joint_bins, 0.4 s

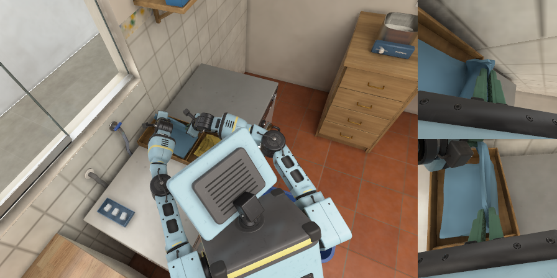R joints 132 3 -94 55 -99 53 9, 747 52 981, 60 34 -72, 67 -71 23, 7. L joints 127 5 -99 27 67 -39 -80, 886 175 979, 85 3 -52, 47 -48 74, 5. Torso joints 325. Base. Camera -86 140 2023, 56 -13 -82, -35 -93 -10

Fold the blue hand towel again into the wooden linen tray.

124 119 126 124 128 135 138 14 125 138 138 134 145 117 93 0 128 128 128 128
